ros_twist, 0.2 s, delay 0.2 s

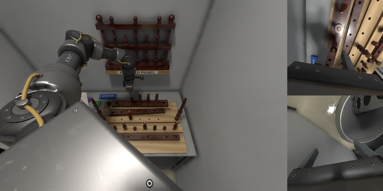R 10 -298 622, 1 2 -100, 1 100 2, 110. L 493 478 962, 1 0 -100, -77 -64 -1, 40. Base. Head 39 50. Camera 110 48 1607, 50 41 -77, 63 -78 0

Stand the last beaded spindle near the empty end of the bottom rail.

right_twist: {linear: {x: 0.000, y: 0.000, z: 0.000}, angular: {x: 0.00, y: 0.00, z: 0.00}}
right_gripper: {position: 0.110}
left_twist: {linear: {x: -0.168, y: -0.126, z: 0.018}, angular: {x: 0.00, y: 0.00, z: 0.00}}
left_gripper: {position: 0.040}
cmd_vel: {linear: {x: 0.000, y: 0.000}, angular: {z: 0.00}}
head: {pan: 0.00, tilt: 0.00}
